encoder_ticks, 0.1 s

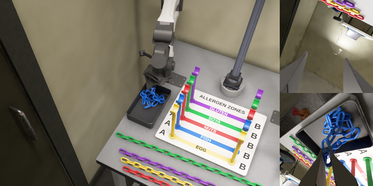R joints 17 -44 137 63 93 -51, 225 -295 110, 41 7 -91, -85 40 -35, 14. L joints -25 -44 165 -21 49 9, 349 307 142, 95 -27 -13, 23 93 -27, 75. Camera 981 107 1195, -52 -31 -80, -47 88 -4
2238,1549,3605,2761,3105,1465,14,1762,1545,3930,1806,2609,2153,75

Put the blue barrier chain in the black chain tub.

2211,1636,3650,2642,3099,1462,4,1762,1545,3930,1806,2609,2153,75
